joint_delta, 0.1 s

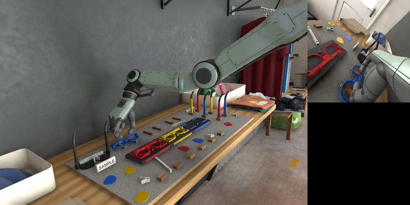R joints -28 49 42 37 -89 -87, 604 417 48, -1 0 -100, -43 90 0, 22, tips 22 27 129, 22 85 130, 8 53 89, -14 48 80. Torso joints 653. Base. Camera -265 715 436, 86 -44 -26, -47 -88 -5

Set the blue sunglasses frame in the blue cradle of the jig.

R500499502500501500499t500500500i499500500m500500500r500500500 B500500500
